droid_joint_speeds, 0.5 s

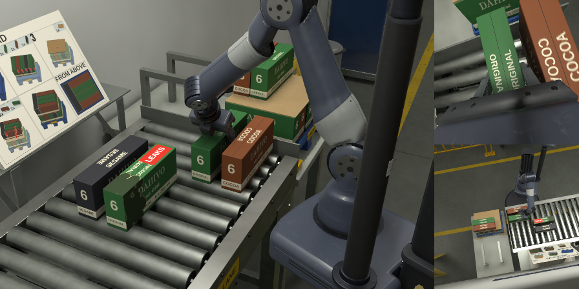R joints -17 36 99 -44 54 117, 492 3 958, 18 -53 -83, -94 -33 0, 58. Torso joints 531. Base. Camera -423 886 1699, 62 -59 -52, -69 -73 0

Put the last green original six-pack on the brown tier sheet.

[0.00, -0.39, -0.20, 0.22, 0.46, -0.45, 0.56, 0.001, 0.000, 0.000, 0.000]
